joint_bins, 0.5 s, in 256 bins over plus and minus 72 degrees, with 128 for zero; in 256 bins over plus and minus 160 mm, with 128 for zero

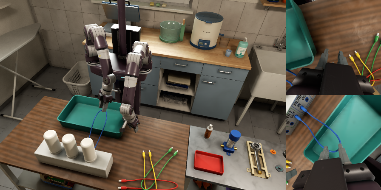R joints -39 19 43 88 -35 32 109, 407 -2 177, 23 -21 -95, -65 -76 1, 33. L joints 2 45 28 68 -9 52 158, 481 234 128, -23 12 -97, 44 90 1, 33. Torso joints 826. Base. Camera 1285 455 1148, -73 -16 -66, -23 97 3

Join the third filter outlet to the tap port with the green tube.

128 128 128 128 128 128 128 90 128 128 128 128 128 128 128 90 128 130 196 128
